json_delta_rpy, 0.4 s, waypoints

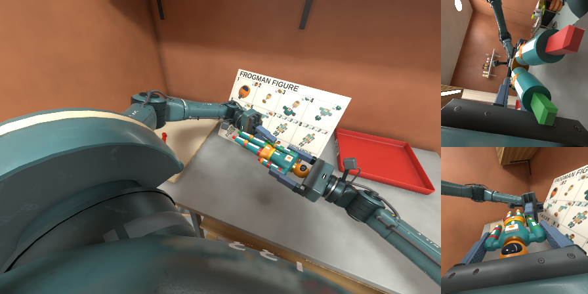R 441 176 154, -12 99 5, 99 12 1, 102. L 475 243 160, -9 -99 -6, 1 6 -100, 21. Base. Head 47 44. Camera 86 60 525, 49 53 -69, 73 -68 0

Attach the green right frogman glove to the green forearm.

{"right": {"position": {"x": -4.1, "y": -2.4, "z": 2.8}, "rotation": {"roll": 0.0, "pitch": 0.2, "yaw": -0.8}, "grip": 0.83}, "left": {"position": {"x": -2.5, "y": 2.4, "z": 2.4}, "rotation": {"roll": -0.4, "pitch": 0.1, "yaw": -1.2}, "grip": 0.01}, "base": {"forward": -0.2, "left": 0.0, "turn_left": 0.0}}
